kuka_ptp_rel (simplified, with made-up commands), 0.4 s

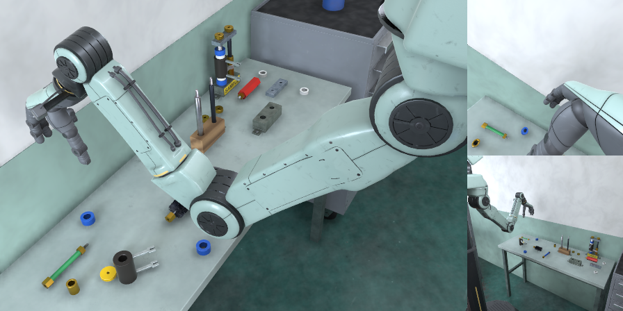R joints -15 38 107 -9 -108 8, 695 151 336, 0 0 -100, 100 2 0, 107, tips 20 -8 149, 30 117 150, 8 121 150, -13 48 80. Torso joints 696. Base. Camera -45 519 952, 48 -58 -66, -79 -61 -3

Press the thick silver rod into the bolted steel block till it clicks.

PTP_REL {A1 10.51, A2 -2.08, A3 0.54, A4 8.59, A5 2.09, A6 -8.44}
GRIP(75.2)
SET_thumb({thumb_x 0.3, thumb_y 14.2, thumb_z 0.2})
SET_index({index_x -0.1, index_y -14.2, index_z 0.1})
SET_middle({middle_x -0.1, middle_y -14.3, middle_z 0.0})
